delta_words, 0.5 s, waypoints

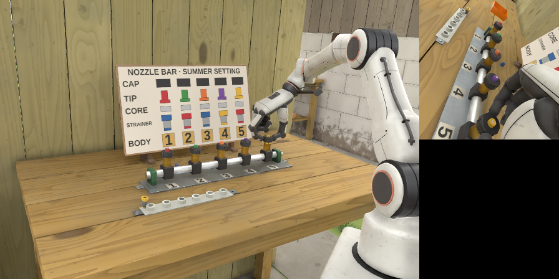R 228 375 1270, -3 100 2, -95 -2 -32, 18, tips 24 38 155, 24 94 157, 9 62 105, -14 57 94, -30 56 84. Base. Camera 467, 1 29 96, 100 -5 0

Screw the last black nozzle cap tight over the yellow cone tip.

R left 1 down 2 tipnear 1 ccw 1 close 18t500505498i501494498m500499495r500500496l500500496 B500500500
